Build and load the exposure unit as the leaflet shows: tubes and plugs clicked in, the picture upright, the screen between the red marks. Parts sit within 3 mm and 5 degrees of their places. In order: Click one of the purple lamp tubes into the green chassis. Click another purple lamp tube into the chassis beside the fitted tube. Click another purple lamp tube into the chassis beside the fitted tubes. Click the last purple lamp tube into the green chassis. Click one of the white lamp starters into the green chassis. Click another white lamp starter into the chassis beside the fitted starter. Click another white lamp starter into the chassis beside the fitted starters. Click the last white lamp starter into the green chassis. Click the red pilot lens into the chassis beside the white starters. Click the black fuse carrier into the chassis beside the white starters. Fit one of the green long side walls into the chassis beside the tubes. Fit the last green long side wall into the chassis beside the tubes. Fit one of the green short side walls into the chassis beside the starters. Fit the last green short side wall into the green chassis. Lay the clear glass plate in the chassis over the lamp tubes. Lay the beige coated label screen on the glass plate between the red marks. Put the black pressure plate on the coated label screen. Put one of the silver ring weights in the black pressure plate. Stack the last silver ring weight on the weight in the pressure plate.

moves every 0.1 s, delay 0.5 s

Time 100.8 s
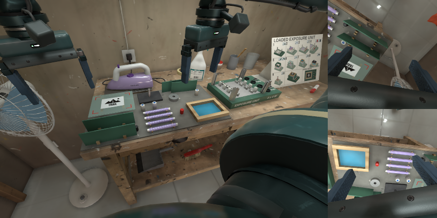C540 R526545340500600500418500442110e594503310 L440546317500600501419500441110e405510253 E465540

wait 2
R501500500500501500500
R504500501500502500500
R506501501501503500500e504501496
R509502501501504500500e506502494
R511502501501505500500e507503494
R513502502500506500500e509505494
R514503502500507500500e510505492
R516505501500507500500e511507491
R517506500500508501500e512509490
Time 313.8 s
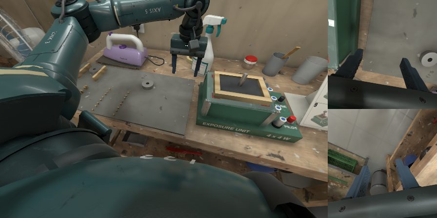C550 R613570228500600500459500591050e614536157 L515578357500600500403500524072e442530343 E536550

L461521515
L466518514500500500500
L476513510
L485508506
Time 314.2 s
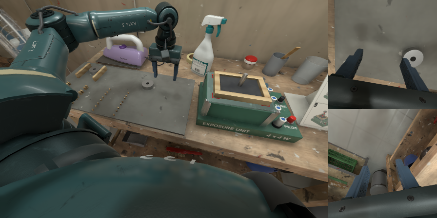C550 R613570228500600500459500591050e614536157 L499586364500600500403500524072e430534340 E536550

L492505503
L495503502
hold
hold
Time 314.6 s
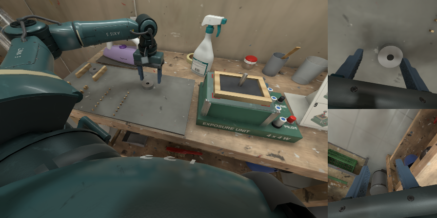C550 R613570228500600500459500591050e614536157 L483595370500600500403500525072e417538334 E536550

hold
L501508503500500500496
L501516506
L501519505500501500500
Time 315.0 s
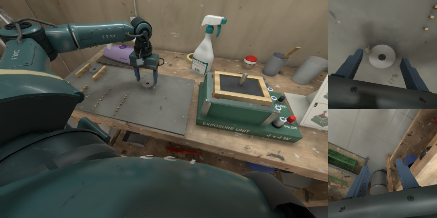C550 R613570228500600500459500591050e614536157 L480597371500600500403500525072e416538333 E536550

L501515502e501500501
L500508500
hold
hold
L500500499500500500460
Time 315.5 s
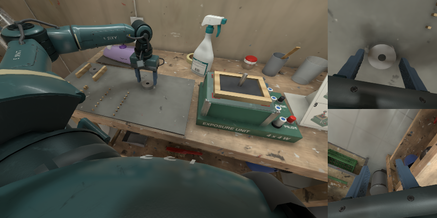C550 R613570228500600500459500591050e614536157 L481600373500600500403500525068e416539333 E536550

L500500499500500500460
L500500500500500500460
L500500500500500500460
L500500500500500500490
